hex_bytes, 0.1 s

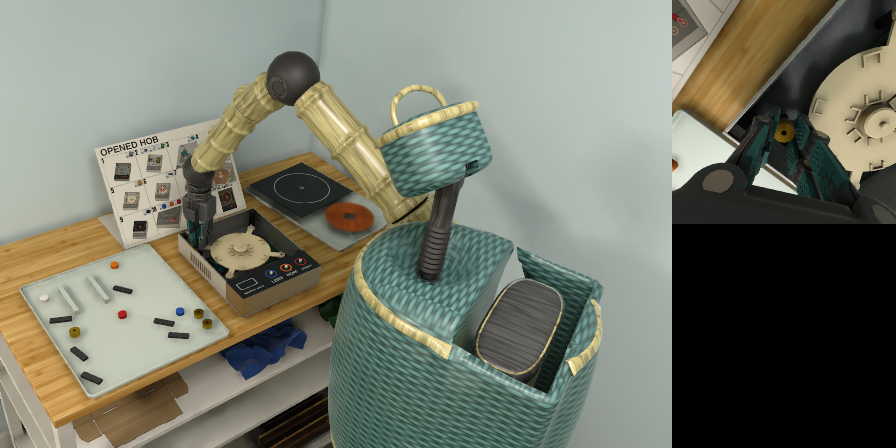R -276 1164 1552, 0 100 -1, 92 0 -40, 21. Base. Camera 1233, 6 57 82, 100 -10 0

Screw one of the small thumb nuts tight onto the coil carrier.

8008008008037FFABFD80800800800
